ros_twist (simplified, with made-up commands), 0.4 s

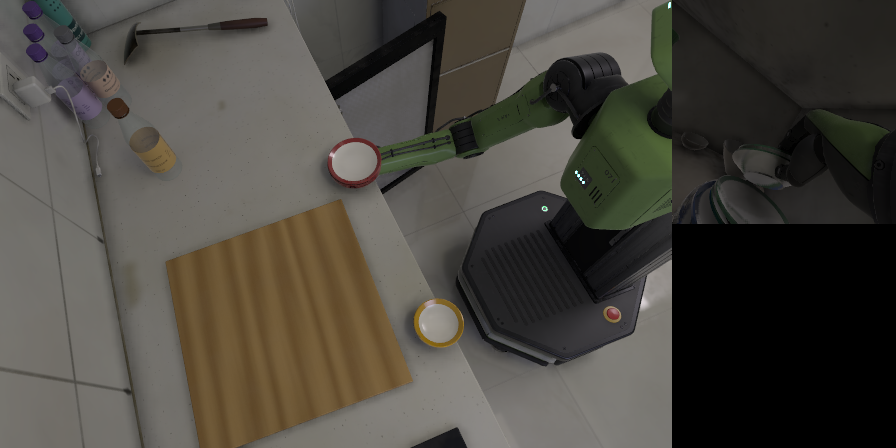R 680 -362 177, 72 -12 -68, 67 -11 73, 4, tips 13 36 124, 23 54 125, 8 55 126, -10 43 56. Base. Camera 631 270 1254, -4 -43 -90, -93 34 -11

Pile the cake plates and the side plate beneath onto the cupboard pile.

twist: {linear: {x: -0.042, y: -0.002, z: -0.035}, angular: {x: -0.01, y: -0.03, z: 0.05}}
gripper: {position: 0.000}
thumb: {thumb_x: 0.002, thumb_y: 0.000, thumb_z: 0.000}
index: {index_x: 0.000, index_y: 0.000, index_z: 0.000}
middle: {middle_x: 0.000, middle_y: 0.000, middle_z: 0.000}
ring: {ring_x: 0.000, ring_y: 0.000, ring_z: 0.000}
cmd_vel: {linear: {x: 0.000, y: 0.000}, angular: {z: 0.000}}
